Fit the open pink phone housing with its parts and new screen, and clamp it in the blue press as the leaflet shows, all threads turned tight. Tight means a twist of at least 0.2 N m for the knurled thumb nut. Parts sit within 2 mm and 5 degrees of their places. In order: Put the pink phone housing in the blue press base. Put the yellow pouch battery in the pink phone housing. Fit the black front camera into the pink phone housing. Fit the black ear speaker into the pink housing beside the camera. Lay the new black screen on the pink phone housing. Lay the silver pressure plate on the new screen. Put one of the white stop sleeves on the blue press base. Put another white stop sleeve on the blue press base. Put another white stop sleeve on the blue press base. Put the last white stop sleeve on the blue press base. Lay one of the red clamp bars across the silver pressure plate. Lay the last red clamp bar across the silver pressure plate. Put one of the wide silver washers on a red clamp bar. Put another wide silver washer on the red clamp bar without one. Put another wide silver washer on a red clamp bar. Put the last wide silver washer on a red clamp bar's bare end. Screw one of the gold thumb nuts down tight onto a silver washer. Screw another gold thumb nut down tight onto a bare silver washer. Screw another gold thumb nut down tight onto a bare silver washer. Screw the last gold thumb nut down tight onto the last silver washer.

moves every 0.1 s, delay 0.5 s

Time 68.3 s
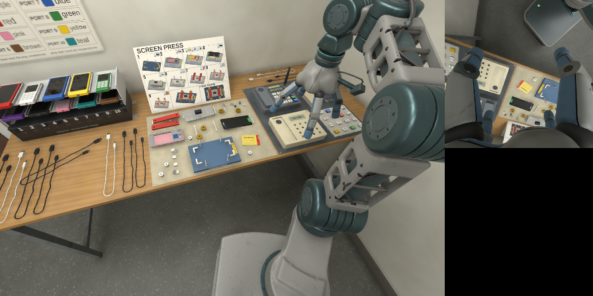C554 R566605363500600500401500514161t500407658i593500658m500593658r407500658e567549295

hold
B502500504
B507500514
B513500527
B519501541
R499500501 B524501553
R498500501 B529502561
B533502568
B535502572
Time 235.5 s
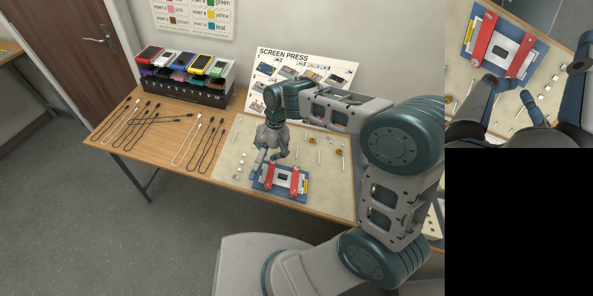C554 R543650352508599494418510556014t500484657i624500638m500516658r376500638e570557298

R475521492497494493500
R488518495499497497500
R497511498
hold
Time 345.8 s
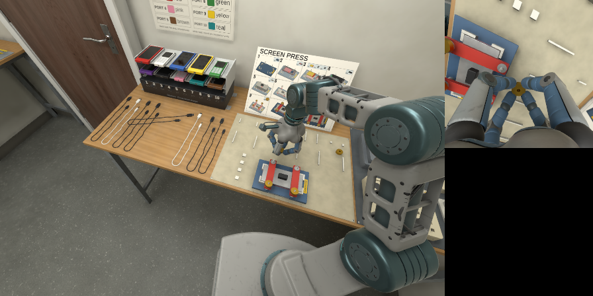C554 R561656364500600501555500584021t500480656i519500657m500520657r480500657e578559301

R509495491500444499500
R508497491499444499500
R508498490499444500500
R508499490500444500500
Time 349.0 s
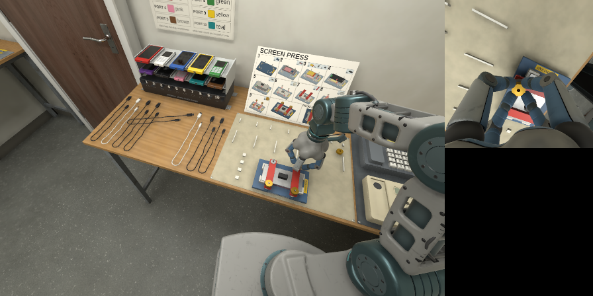C554 R575657347500600500437500422021t500480657i519500657m500520657r479500657e584555286

R500504500500524500500
R500502500500546500500t500509496i484500492m499485492r516500492
R500502500500557500500t500510495i482500490m499482491r518500490
R500502501500560500500t500512494i480500489m499480490r520500489e499503500
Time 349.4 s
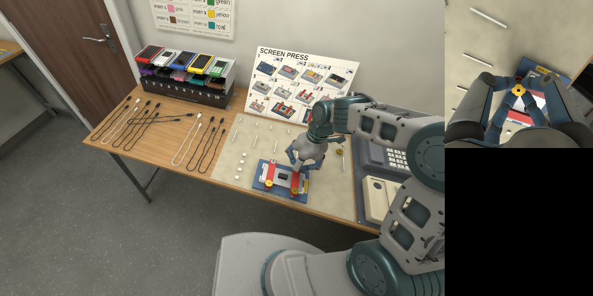C554 R575658347500600500437500422021t500480657i519500657m500520657r479500657e584555287

R500502501500561500500i479500488m499479489r521500489
R500501500500561500500
R500502501500560500500
R500501501500560500500
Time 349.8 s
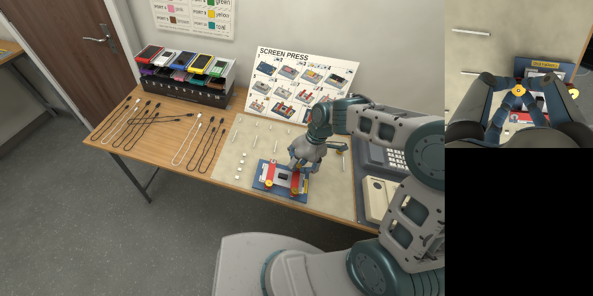C554 R575659347500600500411500455021t500480657i519500657m500520657r480500657e584555288

R500501501500560501500
R500501501500560501500e501502499
R500501501500560500500
R500501501500560500500
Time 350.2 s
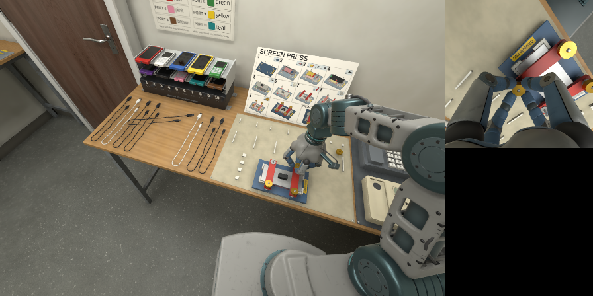C554 R574660347500600500408500539021t500480656i519500657m500519657r480500656e584556287

R500501501500560500500
R500501501500560500500e499504499
R500501501500560500500
R500501500501560500500
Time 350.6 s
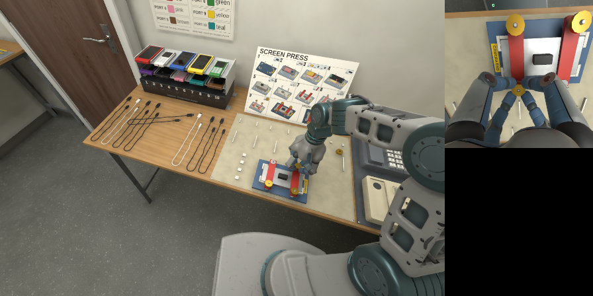C554 R574660348500600500470500595020t500480656i519500657m500519657r480500656e584556288

R501501501501560501500
R501501501501560501500
R500501501500560500500
R500501501500560500500
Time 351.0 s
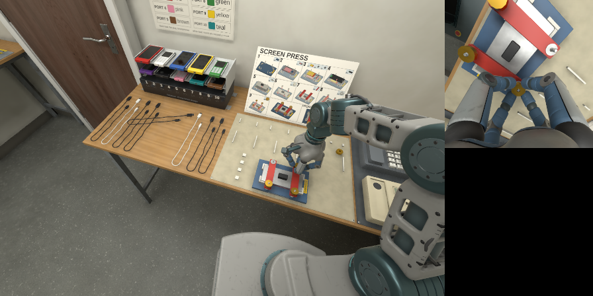C554 R574660348501600499553500585020t500480656i519500657m500519657r480500656e583557287

R500501501500560500500e500503498
R500501500501560500500
R500501500500560500500
R500501501500556500500t500509496i485500492m499485492r516500492
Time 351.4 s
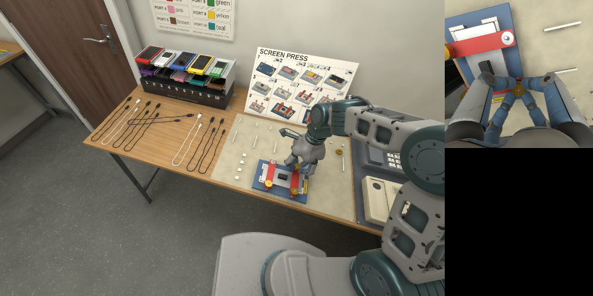C554 R575660348500600500599500515020t500480656i519500657m500519657r480500656e584557287

R500501501500538500500t500503499i495500498m500495498r505500498
R500501501501519500500t500499500i501500500m500501500r499500500
Rt500497500i503500500m500503500r497500500
R500501500500501500500t500495500i505500500m500504500r495500500
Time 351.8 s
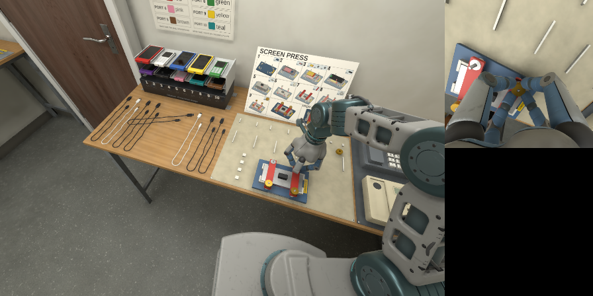C554 R575660348500600500575500434020t500480656i519500656m500519657r480500656e583558287

Rt500491500i510500500m500509500r492500500
hold
Rt500496501i506500501
R500500501500487500500t500499501m500502501
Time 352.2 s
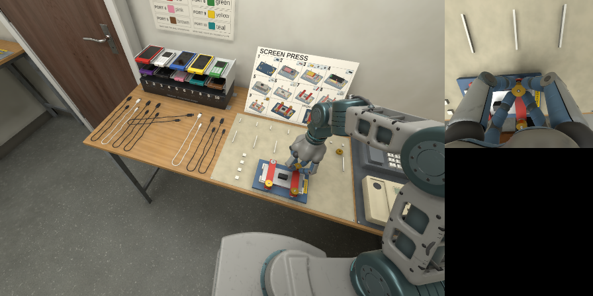C554 R575660348500600500537500407023t500479657i520500657m500521657r478500657e584557287

R500500500500463500500
R500500500500445500500
R500500500500439500500e500500499
R500500500500438500500
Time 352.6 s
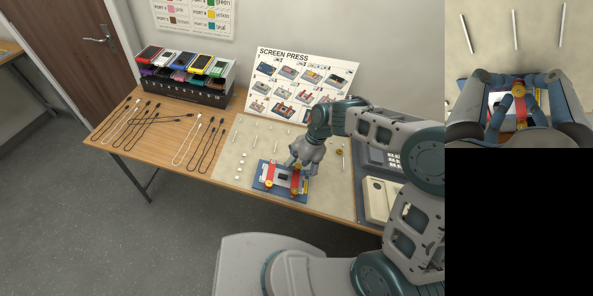C554 R575660348500600500537500407040t500471657i529500657m500529657r471500657e584557287

R500500499500438500500
R500500500500438500500
R500500500500438500500
R500500500500437500500e500500499
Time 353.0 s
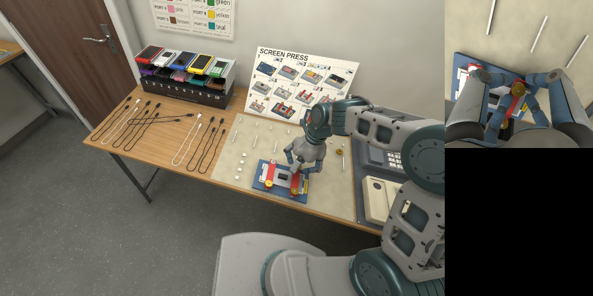C554 R575660348500600500581500441041t500470658i530500658m500530658r470500657e584557287

R500500500500438500500
R500500500500438500500
R499500501500438500500
R500500500500438499500
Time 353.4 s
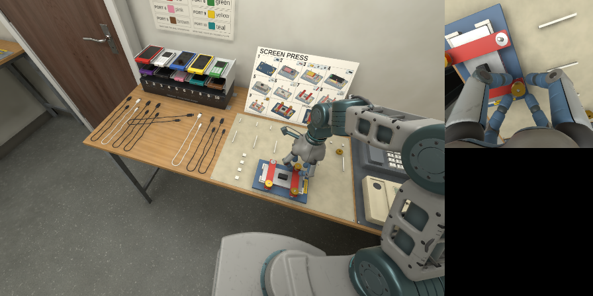C554 R575660348500600500596500526041t500470658i530500658m500530658r470500657e584557287

R500500499500438499500e499501498
R500500500500438500500
R500500500500438500500
R500500500500438500500
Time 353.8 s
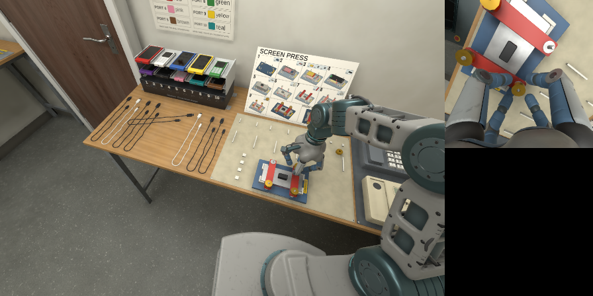C554 R575661348500600500539500592041t500470658i530500658m500530658r470500657e584557287

R500500500500438499500
R500499500500438499500
R500500500500438500500
R500500500500438500500e500502499
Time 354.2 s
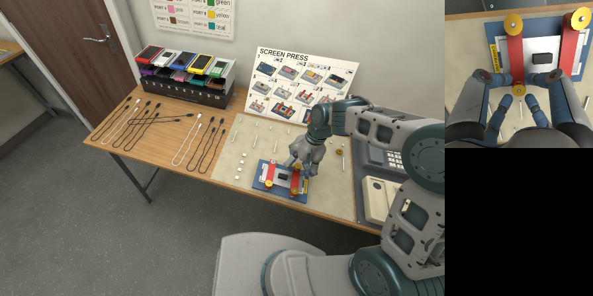C554 R575660348500600500452500588041t500470658i530500658m500530658r470500657e584557287

R500500500500438500500
R500500500500438499500
R500500500500438499500
R500500500500438500500t500505500i494500500m500494500r504500501
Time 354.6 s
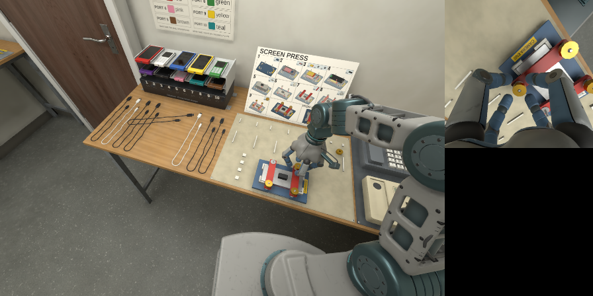C554 R575660348500600500402500518041t500470658i530500658m500530658r470500657e584556288

R500500500500438500500
R500500500500451500500t500505500i494500500m500493500
R499500500500475500500t500505500i494500500m500493500r505500500
Rt500505500i494500500m500493500r506500500
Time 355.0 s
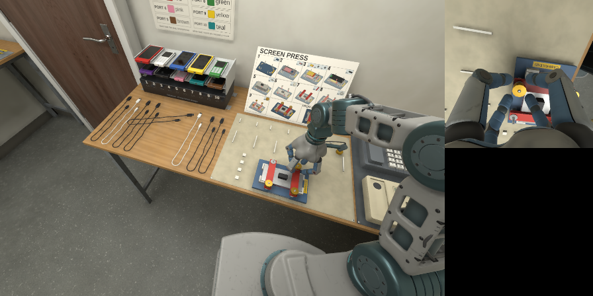C554 R575660348500600500425500434041t500470658i530500658m500530658r470500657e584556288

Rt500505500i494500500m500493500r506500500
Rt500505500i494500500m500499499r506500500
R500500500500504500500t500500499i499500499r503500499
R500500500500525500500t500506497i490500495m500487494r509500496e500502497
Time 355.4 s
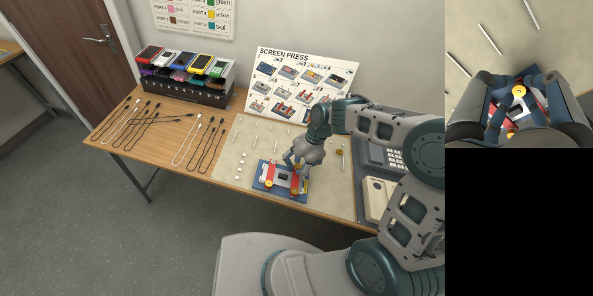C554 R575660348500600500492500400030t500476658i525500658m500524658r473500658e584555288

R500501500500547500500t500511494i482500490m500478490r517500491
R500500500500559500500t500512494i481500490m500478490r518500491
R500500501500562500500t500513494i479500490m500478489r519500490
R500499501500562500500t500514493i478500488m500476487r521500489
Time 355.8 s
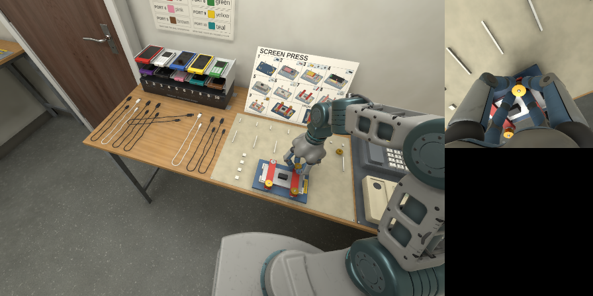C554 R575660348500600500493500400024t500479659i521500659m500522659r478500658e584555288

R500499501500562500500t500515493i477500487m500475486r522500488e500501498
R500499501500562500500
R500499501500562500500r521500488
R500499501500562500500
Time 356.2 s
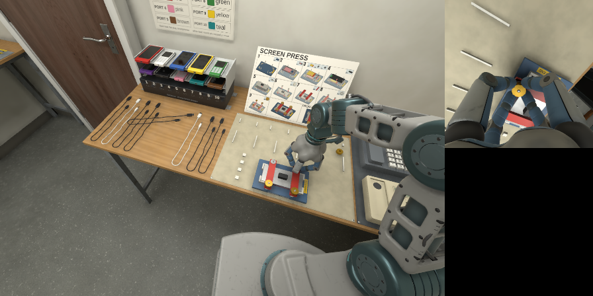C554 R575660347500600500433500426021t500480657i520500657m500520658r480500657e584556288

R500499501500561500500e500502498
R500499501500561500500
R500499501500562500500
R500499501500562500500
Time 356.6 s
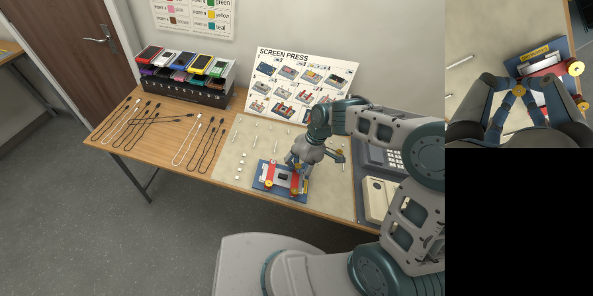C554 R574661348500600500400500506020t500481657i519500658m500520658r480500657e584556288

R501499501500562500500
R501499501500562500500e500502498
R501499501500562500500
R501499500500562500500
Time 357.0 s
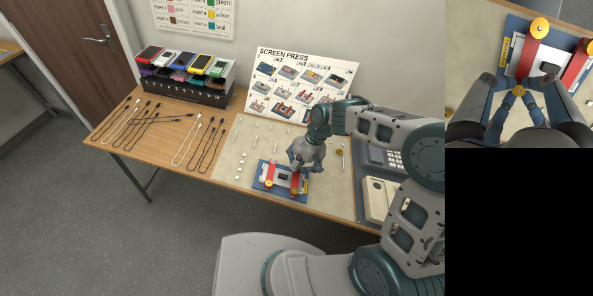C554 R574660348500600500442500581020t500481657i519500658m500519658r480500657e584556288

R501499501500562500500
R500499501500561500500
R500499500500561500500e500502498
R501499500500562500500
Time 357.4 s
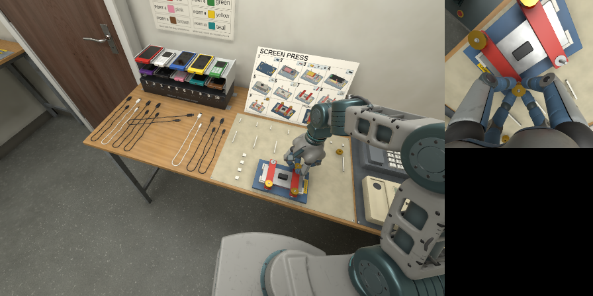C554 R575661347500600500527500596020t500481657i519500658m500519658r480500657e584557288

R501499500501562500500
R500499500500562500500
R500499500500562500500
R500499501500562500500e499504498
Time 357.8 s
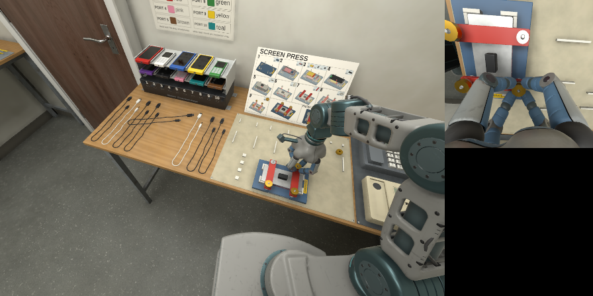C554 R574661348500600500592500540020t500481657i519500657m500519658r480500657e584557288

R500499500500558500500t500511495i482500491m501481491r516500492
R500499500500540500500t500504498i494500497m500493497r506500497
R500499501500519500500t500499500i501500500m500501500r499500500
R500499500500506500500t500497500i503500500m500503500r497500500
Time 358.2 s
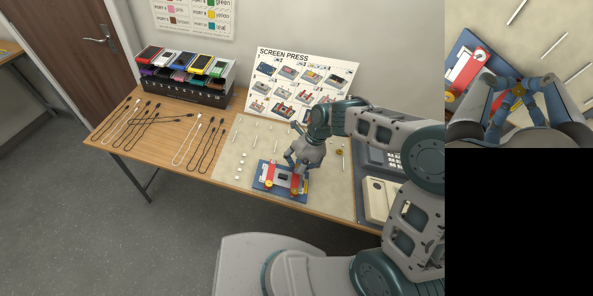C554 R574661348500600500589500454020t500481657i519500657m500519658r480500657e584557287

R500499500t500495500i505500500m500504500r495500500
R500499500500500500500t500490500i510500500m500510499r490500500
R500500500t500492500i508500500r493500500
Rm500506499
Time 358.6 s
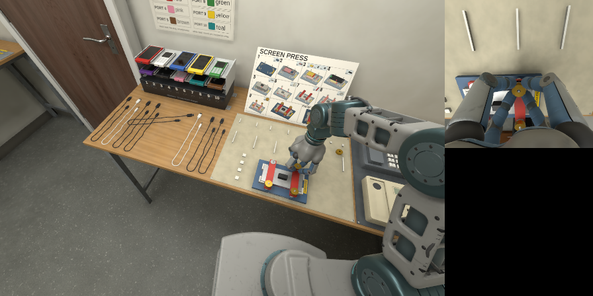C554 R575661347500600499539500408022t500480657i520500658m500520658r479500657e583558287

R500500500500493500500t500499500m500501500
R500500500500470500500
R500500500500449500500m500499500
R500500500500440500500
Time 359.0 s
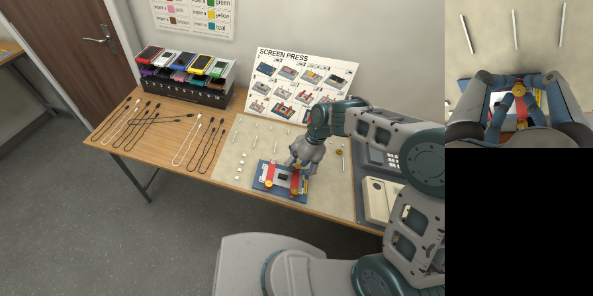C554 R575661348500600500536500407036t500472657i527500658m500527658r472500658e583558287

R500500500500438500500
R500500500500437500500
R500500500500438500500e500501499
R500500500500438500500
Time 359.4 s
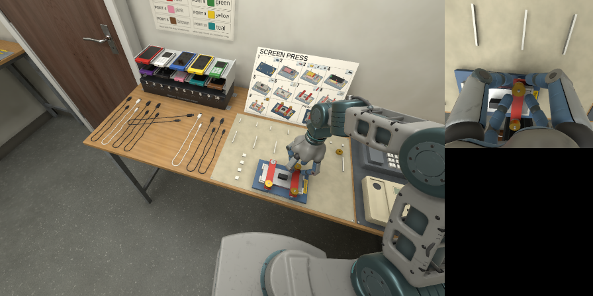C554 R575661348500600500561500421042t500470657i530500658m500530658r470500658e583558287

R500500500500438500500
R500500500500438500500
R500500500500438500500
R500500500500438500500
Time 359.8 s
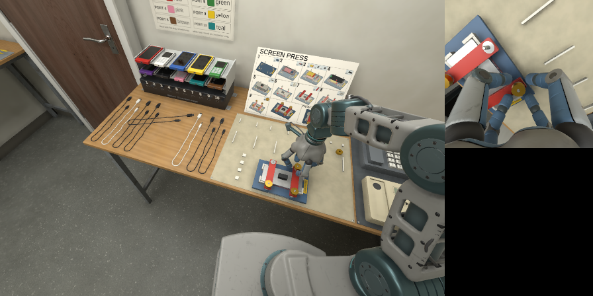C554 R575661348500600500600500498042t500470657i530500658m500530658r470500658e584557287

R500500500500438500500e500501499
R500500500500438500500
R500499499500438499500
R500500500500438499500
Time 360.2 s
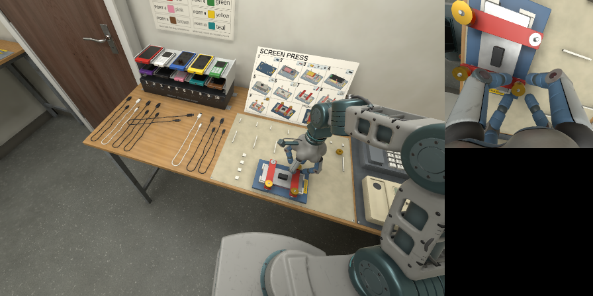C554 R574660348500600500564500577042t500470657i530500658m500530658r470500658e584557287

R500500500500438500500
R500500500500438500500
R500500500500438500500e500501500
R499500500500438499500
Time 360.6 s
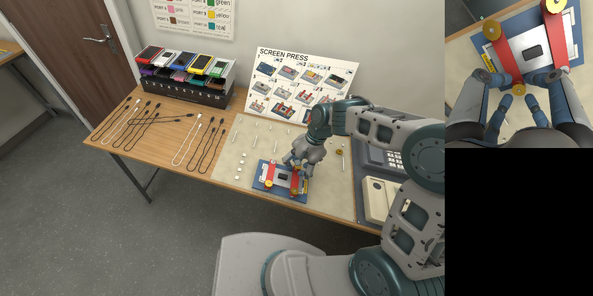C554 R575660348500600500480500598042t500470657i530500658m500530658r470500658e584557288

R500500500500438499500
R500500500500438500500
R500500500500438500500
R500500500500438500500
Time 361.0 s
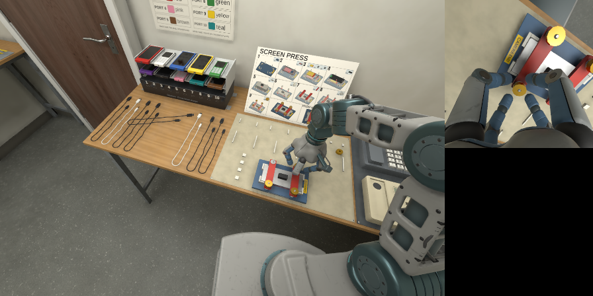C554 R575660348500600500411500546042t500470657i530500658m500530658r470500658e584556288

R500500501500438499500t500505500i494500500m500494500r505500500e499501498
R500500500500438500500
R500499499500445500500t500505500i494500500m500494500r505500500
R500500500500468500500t500505500i494500500m500494500r505500500
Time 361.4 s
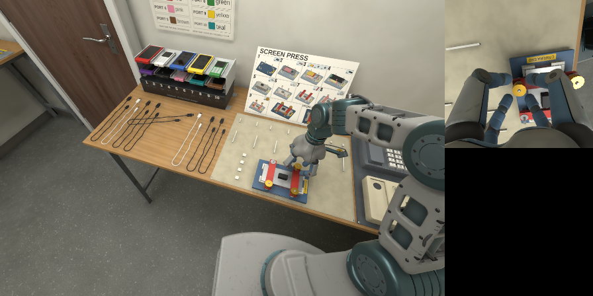C554 R575660347500600500409500459042t500470657i530500658m500530658r470500658e584556288

R500500501500489500500t500505500i494500500m500494500r505500500
Rt500505500i494500500m500494500r505500500
Rt500505500i494500500m500499500r505500500
Rt500505500i499500499r501500500
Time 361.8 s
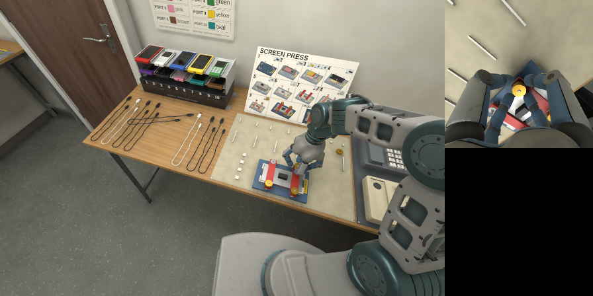C554 R575660348500600500475500403033t500474657i526500658m500525658r474500658e584556288

R500500500500518500500t500504498i492500496m500490496r507500497
R500500500500542500500t500509495i483500491m500481491r516500492
R500500500500557500500t500513491i475500486m500473485r524500486
R500500500500561500500r523500487e500501498
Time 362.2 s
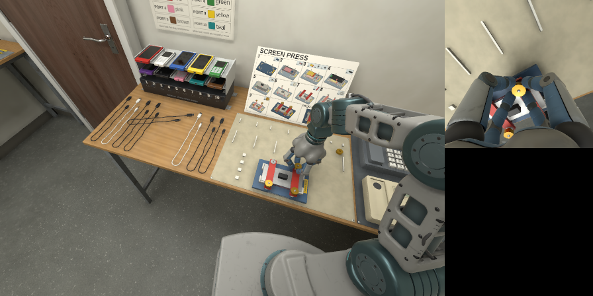C554 R575660348500600500493500400023t500479658i520500658m500521659r478500658e584555288

R500500500500562500500t500513493i477500487m500475486r522500488
R500499500500562499500m500476487
R500499501500562499500
R500499501500562500500e500502498
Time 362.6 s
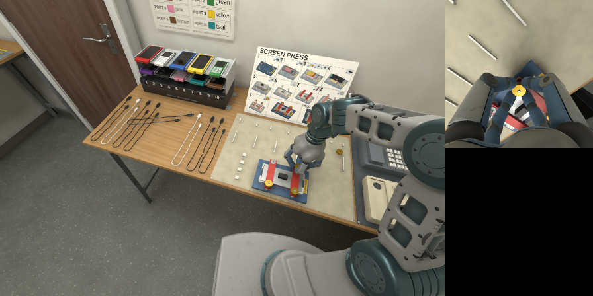C554 R575660348500600500456500410020t500481657i519500658m500520658r480500657e584555288

R500499501501562500500
R500499501501562500500
R500499501500561500500
R500499501500561500500
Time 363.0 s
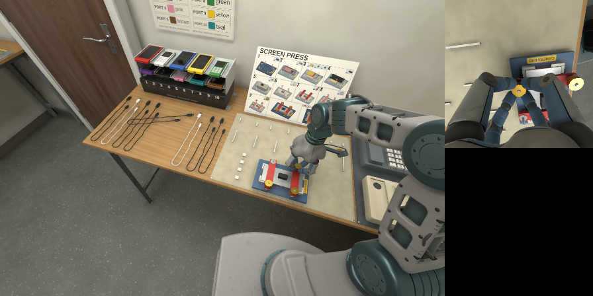C554 R575660347500600500403500478020t500481656i519500657m500520658r481500657e584555288

R500499501500562500500e500502498
R501499501500562500500
R501499501500562500500
R501499501500562500500
